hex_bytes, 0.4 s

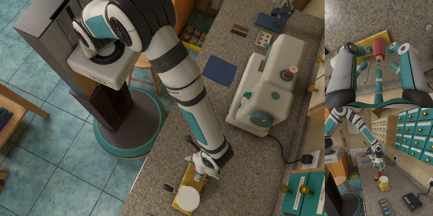R 162 858 72, 3 100 -3, 98 -3 -21, 62, tips 0 -39 146, 38 -12 147, 23 32 147, -23 32 147, -37 -12 147. Camera 1013, 0 94 33, 100 0 0

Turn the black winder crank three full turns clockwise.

7CE62C64F5AA60A7A3998800800800800800800800800800800800800800800800
